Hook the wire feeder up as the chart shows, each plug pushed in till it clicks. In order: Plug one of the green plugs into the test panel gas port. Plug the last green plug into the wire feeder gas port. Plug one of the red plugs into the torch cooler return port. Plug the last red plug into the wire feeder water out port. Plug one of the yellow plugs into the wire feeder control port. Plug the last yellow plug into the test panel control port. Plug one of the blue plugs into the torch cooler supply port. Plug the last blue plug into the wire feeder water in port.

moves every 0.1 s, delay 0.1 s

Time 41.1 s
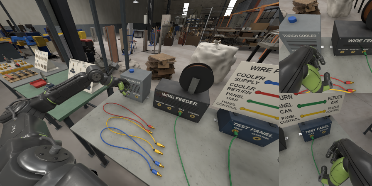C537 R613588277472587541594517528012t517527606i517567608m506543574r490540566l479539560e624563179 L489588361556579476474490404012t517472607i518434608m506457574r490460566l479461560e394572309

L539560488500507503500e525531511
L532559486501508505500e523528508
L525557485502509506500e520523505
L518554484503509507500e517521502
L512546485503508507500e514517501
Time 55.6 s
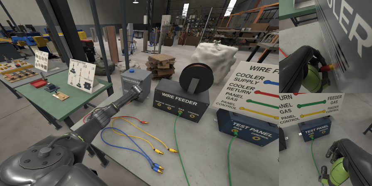C537 R613588277472587541594517528012t517527606i517567608m506543574r490540566l479539560e624563179 L491638411536587534589479458003t515466605i519442608m506455563r490457556l478458551e448600326

L504498504
L502498502t504490495i502511493m500501503r500501502l500501501
L501498501t503500499i500500498m500501506r500501504l501501503
L499497500t502506502i498493500m500501509r500502508l501502507
L499493497500502500500t502507503i497493500m500500506r500501505l501501504
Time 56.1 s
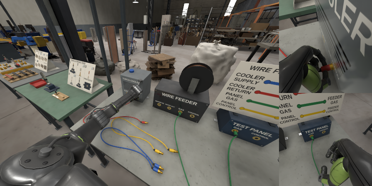C537 R613588277472587541594517528012t517527606i517567608m506543574r490540566l479539560e624563179 L491637410537587534588479458003t516466605i520440608m506456566r490458558l478459552e447600325

L498490491500504501500t501507502i498494500m500500505r500501503
L494486480502509501500t500502500i499498500r500500502l500500502
L491485469503515501500t500500499
L493487465503518501500i500501500r500500502e458502486
L497490465503518501500l500500501e462498487
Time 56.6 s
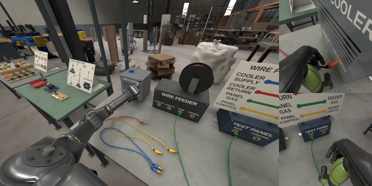C538 R613588276472587541594518528012t517527606i517567608m506543574r490540566l479539560e623562178 L489632402540586531582482446013t518473607i517433608m506456574r490459565l479461558e436602321

L501493465503519501500
L504495465503519502500
L505496466503519501500
L505498467503519501500
L505500468504519501500
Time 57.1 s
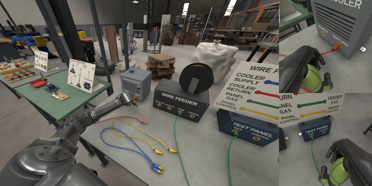C537 R613588277472587541594518528012t517527606i517567608m506543574r490540566l479539560e623562178 L490628382546586521558489420013t518473607i517434608m506456574r490460566l478461559e418601314

L506501469503518501500
L507502471503518502500
L508503472503519502500
L508505473503519501500e483489493
L508506475504518501500e485489494
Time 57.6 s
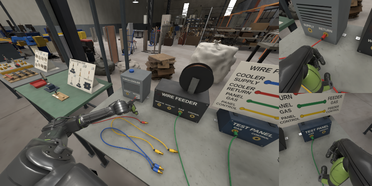C537 R613588277472587541594517528012t517527606i517567608m506543574r490540566l479539560e623563179 L494630366549587510527496404013t518473607i517434608m506456574r490460566l478461559e407597308

L507508478504518501500
L506510480503519501500
L505513485503518501500
L503514490503516501500
L501509495502510501500
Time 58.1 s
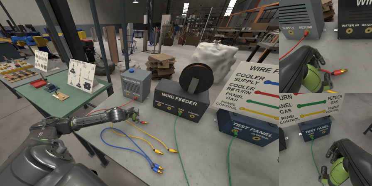C537 R613588277472587541594517528012t517527606i517567608m506543574r490540566l479539560e623563179 L499635354548588499492504400013t518473607i517434608m506456574r490460566l478461559e400592306

hold
hold
hold
hold
hold
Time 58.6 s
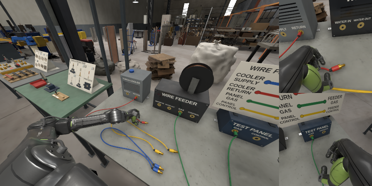C537 R613588277472587541594517528012t517527606i517567608m506543574r490540566l479539560e623563179 L499638353547588497483505402013t518473607i517434608m506456574r490460566l478461559e399591305

L501499500
hold
hold
hold
L508509503
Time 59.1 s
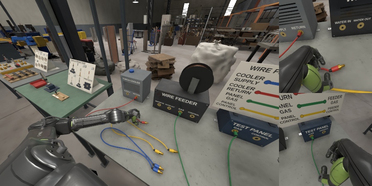C537 R613588277472587541594517528012t517527606i517567608m506543574r490540566l479539560e623563179 L499638353547588497483505402013t518473607i517434608m506456574r490460566l478461559e400592305

L516519505
L516521504
L511519502
L505515501
L501510499
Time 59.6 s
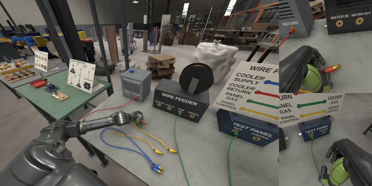C537 R613588277472587541594517528012t517527606i517567608m506543574r490540566l479539560e623563178 L505647355547588496483505402013t518473607i517434608m506456574r490460566l478461559e407600305

L500505499
hold
Lt499500500
hold
Lt499495500i500505500
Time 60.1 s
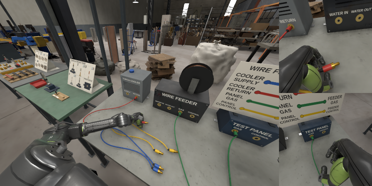C537 R613588277472587541594517528012t517527606i517567608m506543574r490540566l479539560e624563179 L506649355547588497483505402012t518472606i517434608m506456574r490459566l478461559e408602305

Li501505500
Li501505500
Li501505500
Lt500501501i501505500
Lt500499499i500504498
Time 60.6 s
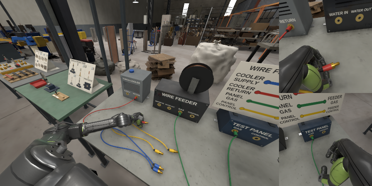C537 R613588277472587541594517528012t517527606i517567608m506543574r490540566l479539560e623563179 L506649355547588497483505402005t518468606i518440608m506456574r490459566l478461559e408602305

Lt501491496i502510494m500500498r500500498l501500498
Lt501484492i503516490m500500497r500500497
L499499499t501483492i503516490m500500497l501500497
L500493499m500500497r500500497
L502484500499498500500t501485493i502514492m500500497l500500498
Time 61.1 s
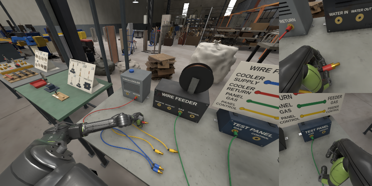C537 R613588277472587541594517528012t517527606i517567608m506543574r490540566l479539560e623563179 L506649355547588497483505402003t518467605i519442607m507456571r490459563l479461557e408602305

L508476500496493498500t501490496i502511495m500500497r500500497l500500498
L514472499494488496500t501493497i501509496m500500497r500500497l500500498e515505509
L519474499493485496500m500500497l500499498
L522479499492485496500t501491495i500511494m500500497r499499497l500499498
L524483500491485496500t502489494i501513493m500500497l500499498
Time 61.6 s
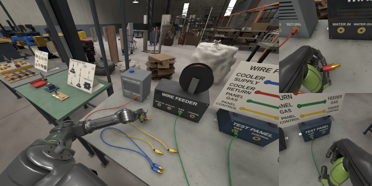C537 R613588277472587541594517528012t517527606i517567608m506543574r490540566l479539560e623563179 L512638355551586497499497400003t517467606i520442609m507456566r491460559l479460554e414604308

L525487500492485496500t502487493i502514492m500499498
L525490500492485496500t501489495i502512493m500499498r500499498l500499499
L524493500492484496500t501492496i500509495l500499499
L524495501492484496500r500499499
L523497501492485496500r500499499e536506503
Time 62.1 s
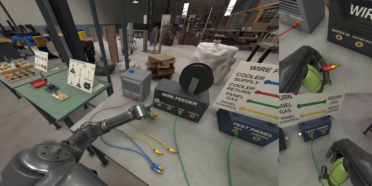C537 R613588277472587541594517528012t517527606i517567608m506543574r490540566l479539560e623563179 L526632355559581500528480406003t517466606i518442608m507455562r490458556l478458551e435612311

L522498502492485495500
L521500502492485495500
L519502503492485496500
L519502504492485496500
L517504505492484496500
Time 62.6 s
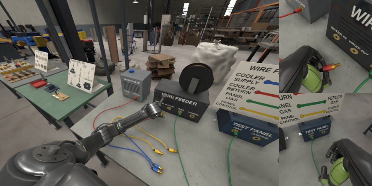C537 R613588277472587541594517528012t517527606i517567608m506543574r490540566l479539560e623562178 L539632357564576505550463422003t517466606i518442608m507455562r490457556l478458551e454616311

L516505506492484496500e527498499
L515506507492485496500e522494503
L513507508492485496500e519492505
L512506510492485495500i502510495e520492503
L511506512493486496500
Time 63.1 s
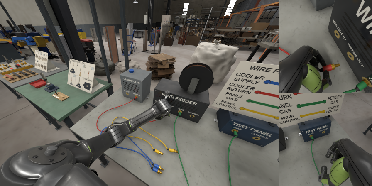C537 R613588277472587541594517528012t517527606i517567608m506543574r490540566l479539560e623563179 L548635361567573513567447447003t517466606i518442608m507455562r490457556l478458551e468613311

L510505514496491498500
L508503514
L504500509500499499500
Lt501492497
hold
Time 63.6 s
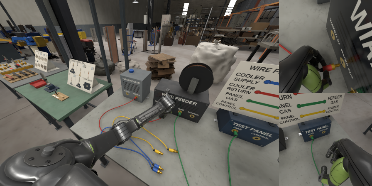C537 R613588277472587541594518528012t517527606i517567608m506543574r490540566l479539560e623563178 L553638367568571517571441461003t517466606i518442609m507455562r490457556l478458551e476610312

hold
hold
hold
L498500500
hold
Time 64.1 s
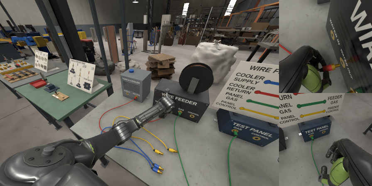C537 R613588277472587541594517528012t517527606i517567608m506543574r490540566l479539560e623562179 L553638367568571517571441461003t517467606i518442609m507455562r490457556l478458551e476610312

hold
hold
hold
hold
hold
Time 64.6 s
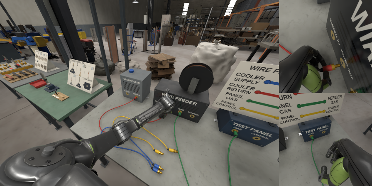C537 R613588277472587541594518528012t517527606i517567608m506543574r490540566l479539560e623563179 L553638368568571517571441461004t517467606i518442609m507455562r490457556l478458551e476610312

L500497502497496501500
L501496504496493502500
L503497505497495502500
L502499505
L502498505
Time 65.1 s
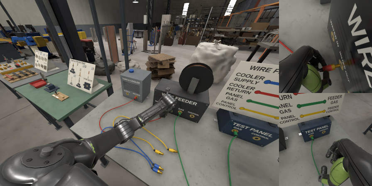C537 R613588277472587541594517528012t517527606i517567608m506543574r490540566l479539560e623563179 L554638369565573519575441469003t517467606i518442609m507455562r490457556l478458551e480607313

L501499505
L500499504
Lt502490495i502511494
Lt503489495i503513493
Lt503487494i503514492
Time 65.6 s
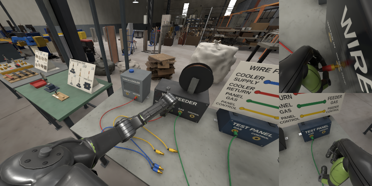C537 R613588277472587541594517528012t517527606i517567608m506543574r490540566l479539560e623563179 L555638371565574518575441469003t516466606i518442609m507455562r490457556l478458551e481606314

Lt503486493i500516491
Lt503484491i498517489
Lt504487493i502514492
Lt503492496i501510495r500499500
Li502509495
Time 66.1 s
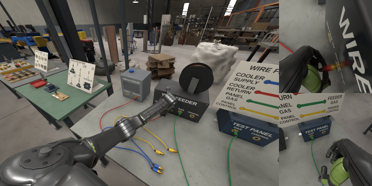C537 R613588277472587541594518528012t517527606i517567608m506543574r490540566l479539560e623563179 L555638371565573519575441469003t515466606i518442608m507455562r490457555l478458551e481606313

hold
L500499499
L502498498
L503498501
L504499506t502491496i501511495
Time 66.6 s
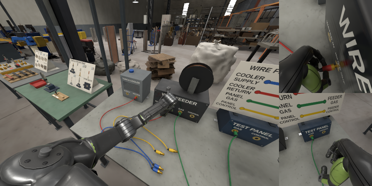C537 R613588277472587541594517528012t517527606i517567608m506543574r490540566l479539560e623563179 L556637371565573519575441469003t516466606i519442609m507455562r490457556l478458551e482606313

L505499509t502489495i501512493
L505498509t503488494i502514492
L505498508t504487494i503515492
Lt505485493i503517491
L504498506t504484492i501518489
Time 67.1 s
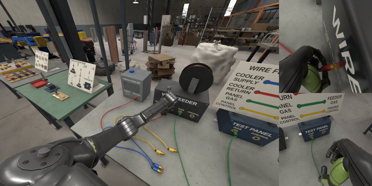C537 R613588277472587541594517528012t517527606i517567608m506543574r490540566l479539560e624563180 L557638374565574519575442469003t515466605i521441608m507455562r490457556l478458551e485603315

hold
hold
hold
L502498503
L501498502t505488495i502513493m500501503r500501502l500501501
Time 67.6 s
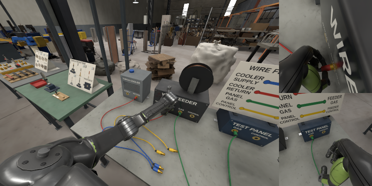C537 R613588277472587541594517528012t517527606i517567608m506543574r490540566l479539560e623563179 L558638374565574519575442469002t514465605i519441608m507455562r490457556l478458551e485603315

L500499501t503498500i500502497m500501506r500501503l501502505
L498498500t503505502i498494500m500502508r500502508
L495495499501501500500t502507502i497493500m500501508r500502505l501501506
L489492496501503500500t501508502i498494500m500500506r500501504
L478489488503508501500t500503500i499497500r499500504l500501502e474511503
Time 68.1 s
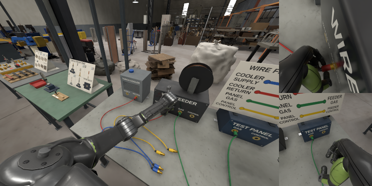C537 R613588277472587541594518528012t517527606i517567608m506543574r490540566l479539560e623563179 L556637373565573519575442468008t517470607i518436608m507457571r490459562l479461556e483604314

L468487482506512502500t500500499r500500503l500500502e458512506
L460488479508514503500i500501500r500500502e447510507
L456489478508516503500e445509503
L454491478507517503500e444508499
L454492478507517504500e443504496
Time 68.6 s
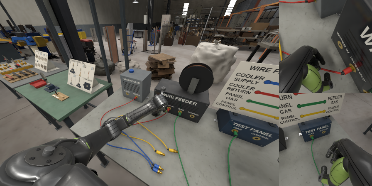C537 R613588277472587541594517528012t517527606i517567608m506543574r490540566l479539560e623562178 L539631364566574513568450446012t517472606i517434608m507457574r490460566l479461560e460610316

L453493478507517504500e442499493
L453494479508516503500e439494490
L452495481508516503500
L452495481507516503500
L453496481507516503500
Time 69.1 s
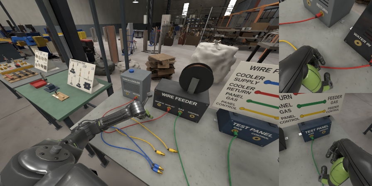C537 R613588277472587541594518528012t517527606i517567608m506543574r490540566l479539560e623562178 L514628353563577505550464421012t517472606i517434608m507457574r490460566l479461560e427609312

L455497481508517503500
L456497482508517503500
L457498483508516503500
L462498485507514503500
L467498487506513503500
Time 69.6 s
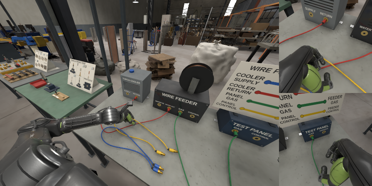C537 R613588277472587541594517528012t517527606i517567608m506543574r490540566l479539560e624563179 L489626342559581498524480405012t517472606i517434608m507457574r490460566l479461560e393585301

Re500500501 L470499488506513502500e489401504
L470500487507515502500e502408503
L468501487508516503500e505433494
L469503486507517504500e501459486
L474503489507517504500e498480484
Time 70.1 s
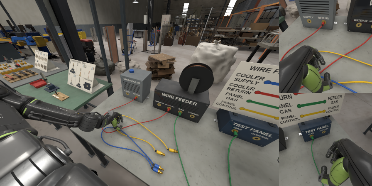C537 R613588277472587541594517528012t517527606i517567608m506543574r490540566l479539560e623563179 L472627335553585494498495400012t517472606i517434608m507457574r490460566l479461560e387540300

L482505492508516503500e494494486
L489506495507513503500
L496503498
L499500500501502500500
hold
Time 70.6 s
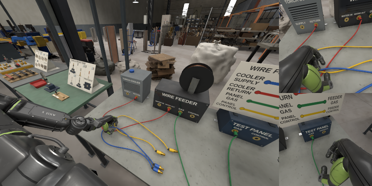C537 R613588277472587541594517528012t517527606i517567608m506543574r490540566l479539560e624563179 L463629332546588492474505404012t517472606i517434608m507457574r490460566l479461560e385535294

hold
hold
hold
hold
L501500500
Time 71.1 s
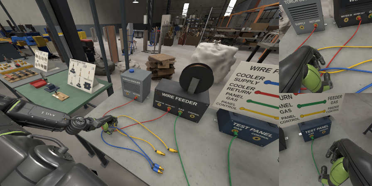C537 R613588277472587541594517528012t517527606i517567608m506543574r490540566l479539560e624563179 L463629332547588492473506404012t517472606i517434608m507457574r490460566l479461560e385535293

hold
L501499500
hold
hold
hold
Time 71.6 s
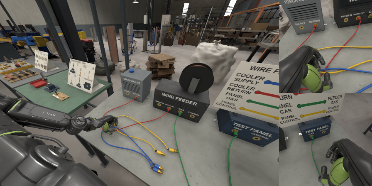C537 R613588277472587541594517528012t517527606i517567608m506543574r490540566l479539560e624563179 L463629332547588492473506404012t517472606i517434608m507457574r490460566l479461560e385536294

B501495500
B503487500
B504476500
B506466500
B508458500
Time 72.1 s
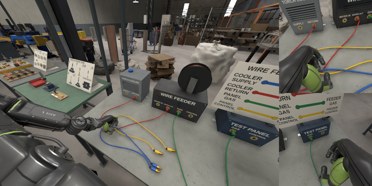C538 R614587276472587541595517528012t517527606i517567608m506543574r490540566l479539560e626562178 L464630332547588492473506404012t517472606i517434608m507457574r490460566l479461560e387535293

B509451500
B510446500
B510442500
B511440499
B511440499
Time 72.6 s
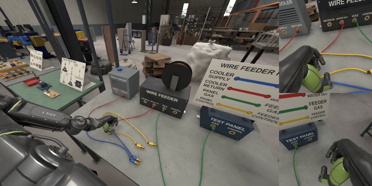C537 R613588277472587541594517528012t517527606i517567608m506543574r490540566l479539560e624563178 L463629332547588492473506404012t517472606i517434608m507457574r490460566l479461560e385535293

B510442500
B510445500
B509450500
B508456500
B507464500
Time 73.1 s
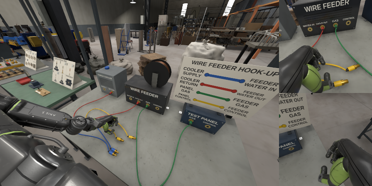C537 R613588277472587541594518528012t517527606i517567608m506543574r490540566l479539560e623563179 L463629332547588492473506404012t517472606i517434608m507457574r490460566l479461560e384536294

B505474500
B503484500
hold
hold
hold
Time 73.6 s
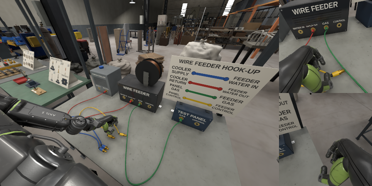C537 R612588277472587541594518528012t517527606i517567608m506543574r490540566l479539560e622564180 L462629332547588492473506404012t517472606i517434608m507457574r490460566l479461560e383536294

hold
hold
hold
hold
hold
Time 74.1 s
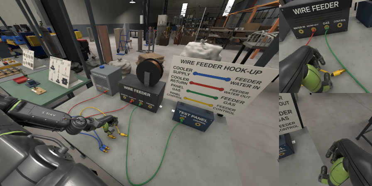C537 R613588277472587541594517528012t517527606i517567608m506543574r490540566l479539560e624563179 L463629332547588492473506404012t517472606i517434608m507457574r490460566l479461560e385536294

hold
L505513501
L511526502
L513530502
L512528501500499500500
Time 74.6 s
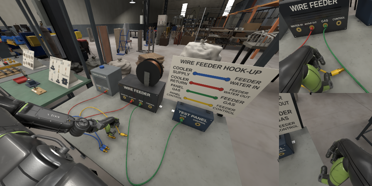C537 R613588277472587541594517528012t517527606i517567608m506543574r490540566l479539560e624563179 L466635333547588492473505404012t517472606i517434608m507457574r490460566l479461560e385543297

L510525500
L507521499
L504515499
L502511499
hold
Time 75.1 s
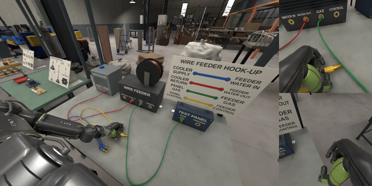C537 R613588277472587541594517528012t517527606i517567608m506543574r490540566l479539560e624563179 L470648333547588492474505404012t517472606i517434608m507457574r490460566l479461560e385559299

hold
Lt500496500i501505500
hold
L500501500i501505500
Lt499502500i500505500
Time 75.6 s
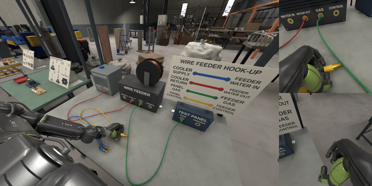C537 R613588277472587541594517528012t517527606i517567608m506543574r490540566l479539560e624563179 L470649333547588493474506404008t518470606i518438608m507457574r490459566l479461560e385561300

Lt499503500i500505500
Li500503500
Lt500494498i501505497m500500499r500500499l500500499
L500501499t501487495i502510493m500500497r500500497l500500497
L500500499t501482492i503515490l501500497
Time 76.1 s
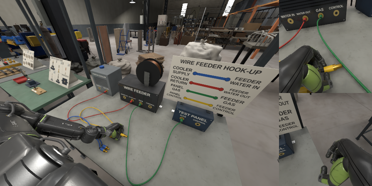C537 R613588277472587541594517528012t517527606i517567608m506543574r490540566l479539560e624563179 L470649333547588493474506404006t518470606i518443608m507457574r490460566l479461560e385561300

L501493500499499500500t501483492m500500497r500500497
L503484502498497499500i503515491m500500497r500500497l501499498
L508476507496492498500t501485492i502515492m500500497r500500497l501500498
L514472510493487496500t501490495i502511495m500500497r500500497l500500498
L519475513492484496500t501492496i501509496m500500497r500500497l500500498
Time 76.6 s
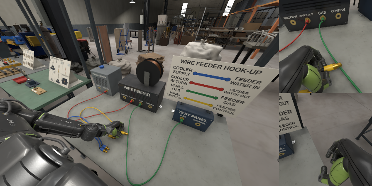C537 R613588277472587541594517528012t517527606i517567608m506543574r490540566l479539560e624563179 L472643334548587493480503402003t518467606i519442608m507456569r490459562l479460555e385558299

L522480515492483496500t501490495i500511494m500500497l500500498
L522485515491484496500t501488493i499513492m500500497r500499497l500499498
L523488515491484496500t501486492i501514491l500499498
L523491516492484496500t502485491i500516490m500499498
L523493517492484497500t503483490i498516490r500499499l500499499
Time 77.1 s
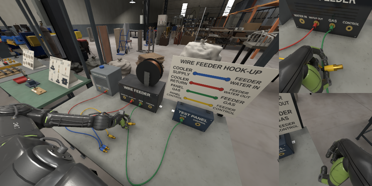C537 R613588277472587541594517528012t517527606i517567608m506543574r490540566l479539560e624563179 L484633342557582495510487401002t517467607i524443608m507456564r490459557l479459552e388569303

L523495516492483497500m500499499
L523497515492483496500t502488493i502513492r499499499l500499499
L522499516492484496500t501493496i502509495m500499499r499499499
L520501516491484496500
L519502515491483496500i499509495
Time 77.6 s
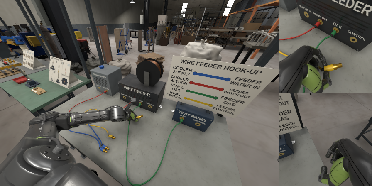C537 R613588277472587541594517528012t517527606i517567608m506543574r490540566l479539560e623563179 L497631351563578501538470413003t517467607i521442608m507455562r490457556l478458551e402589310

L518503515492483496500
L517504514492484496500
L516505514492484497500
L514506514492484497500
L513507514492483496500
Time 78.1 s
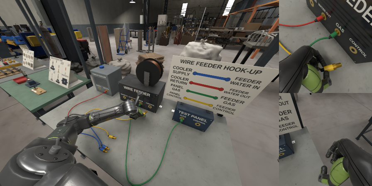C537 R613588277472587541594517528012t517527606i517567608m506543574r490540566l479539560e623563179 L507634360567574508560453435004t517467607i518442608m507454562r490457556l478458551e419600315

L513507515492483496500
L512506515493485497500
L510505516496490498500
L508503516
L504501510
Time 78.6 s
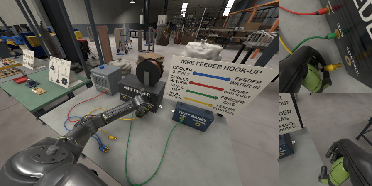C537 R613588277472587541594517528012t517527606i517567608m506543574r490540566l479539560e623563178 L514638369568571517571442461004t517467607i518442608m507454562r490457556l478458551e434605318

L501499502500500500500
L499499499
hold
hold
hold
